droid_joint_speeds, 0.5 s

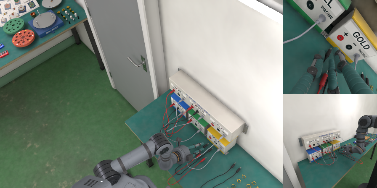R joints -20 119 83 103 17 -80 112, 154 -504 840, -3 -88 -47, -2 -47 88, 25. Torso joints 838. Base. Camera -430 100 2564, 53 -27 -80, -60 -79 -14

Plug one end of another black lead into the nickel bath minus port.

[0.12, -0.07, 0.06, -0.15, -0.09, 0.10, -0.03, 0.81, 0.000, 0.000, 0.000, 0.000]
